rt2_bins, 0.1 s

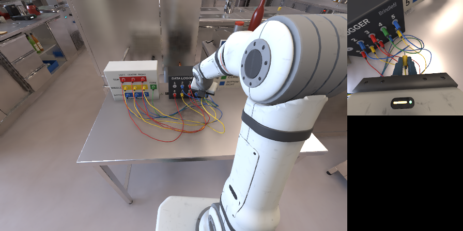R 609 27 133, 48 -17 -86, -35 -94 0, 12. Base. Head 3 46. Camera 4 154 591, 70 4 -72, 5 -100 0

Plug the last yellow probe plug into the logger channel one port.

0 131 147 127 127 128 141 254 128 128 128 128 128
